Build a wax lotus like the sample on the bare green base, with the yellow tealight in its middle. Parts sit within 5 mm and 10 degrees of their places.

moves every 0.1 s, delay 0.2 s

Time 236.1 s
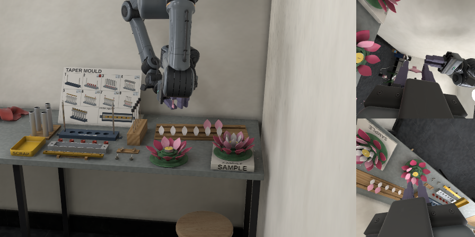C521 R508655690492599512430503428015e497601601 L499661721544521413508402480037e448577817

R514508469499482497500
R514508468498483497500
R516508468498483497500
R515508469498482497500
R514508470498482497500
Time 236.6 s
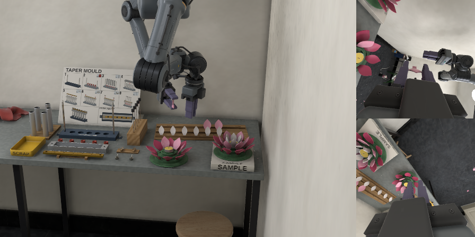C521 R516659672493599507457504410015e473594601 L499661721544521413508402480037e448577817

R515508469498483497500
R515508469498483497500
R515508469498483496500
R515507469498483496500
R513507472498484497500
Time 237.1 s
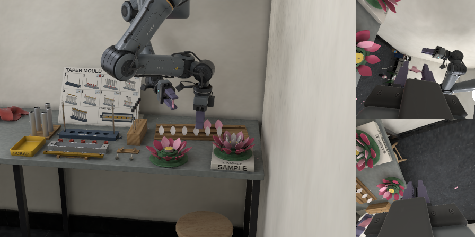C521 R524663655496600503490502401015e449588622 L499661721544521413508402480037e448577817

R510505480499488498500
R507503488499493498500
hold
R501500499
R501500500500500500500
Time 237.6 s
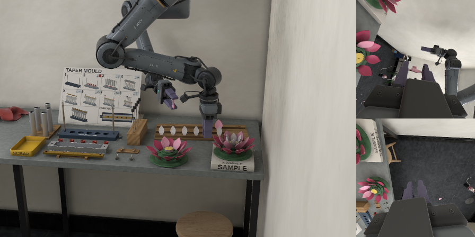C521 R529666643500600500512500401015e444587641 L499661721544521413508402480037e448577817

hold
hold
L500503499503501496500
L499507497507502492500
L500509494512504489500e505503501
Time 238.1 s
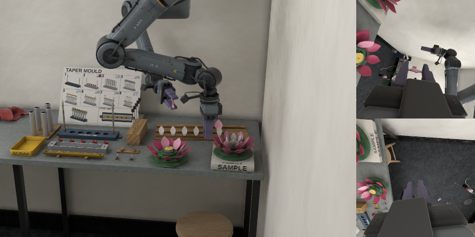C521 R529666643500600500512500401015e445587640 L499661721544521413507402480037e448578817

L500511492517505488500
L499513491521506488500
L498514490524506490500
L499516489527507492500
L499517488529509494500
